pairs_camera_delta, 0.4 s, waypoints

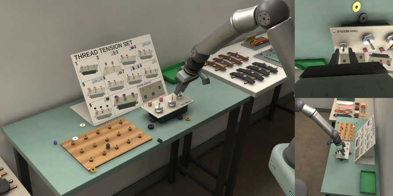R 142 -32 1557, -31 66 69, -70 33 -63, 29. Base. Camera 1685, 4 -86 -50

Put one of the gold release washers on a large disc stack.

position x=+14 y=+13 z=-39 rotation rx=-5.8 ry=+1.4 rz=-6.9 | base forward=+0 left=+0 turn_left=+0.0
